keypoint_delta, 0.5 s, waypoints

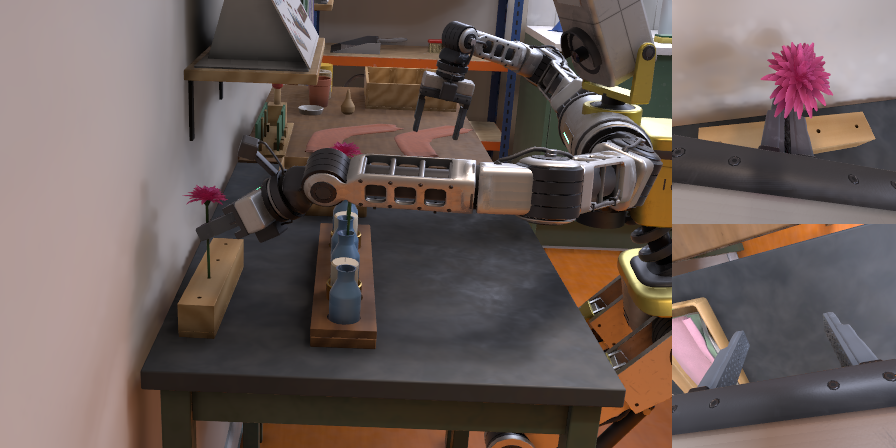R 239 440 1895, -17 99 1, 98 17 -2, 80. L -169 428 1165, -81 50 31, 36 0 93, 3. Base. Camera 1352, 1 33 94, 100 -3 0

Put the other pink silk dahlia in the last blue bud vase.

L508448496501500502498500493
